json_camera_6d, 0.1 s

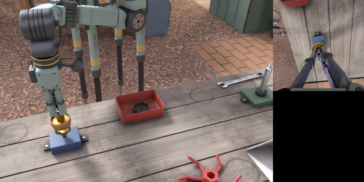R -220 46 765, 0 80 60, 19 59 -78, 14. Camera 648, 0 -79 -61
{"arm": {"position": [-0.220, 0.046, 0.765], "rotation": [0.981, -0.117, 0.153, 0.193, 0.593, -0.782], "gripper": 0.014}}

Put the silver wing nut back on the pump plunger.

{"arm": {"position": [-0.219, 0.047, 0.766], "rotation": [0.981, -0.117, 0.153, 0.192, 0.594, -0.781], "gripper": 0.000}}
